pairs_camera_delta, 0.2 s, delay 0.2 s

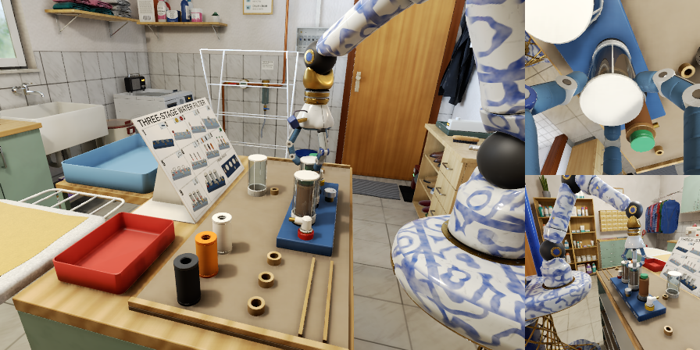R 125 -36 789, -2 93 38, -31 -36 88, 51, tips 0 -34 145, 28 15 145, -30 17 146. Base. Camera 422, 2 -93 -37

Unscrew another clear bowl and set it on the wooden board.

position x=+3 y=-1 z=+1 rotation rx=+0.8 ry=-46.0 rz=-19.2 grip=-15 thumb thumb_x=+0 thumb_y=+18 thumb_z=-6 index index_x=-22 index_y=-12 index_z=-10 middle middle_x=+24 middle_y=-16 middle_z=-12 | base forward=+0 left=+0 turn_left=+0.0
